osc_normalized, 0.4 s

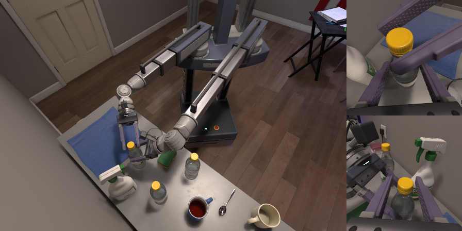R 698 -548 214, 94 13 -32, 13 -99 0, 47. L 693 -549 136, -15 -75 -65, -98 19 0, 60. Camera 1026 -389 868, -58 3 -81, 8 100 -2

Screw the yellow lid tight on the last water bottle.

[-0.003, 0.008, -0.004, 0.000, -0.004, 0.475, -0.16, 0.000, 0.000, 0.000, 0.000, 0.000, 0.000, -0.26]
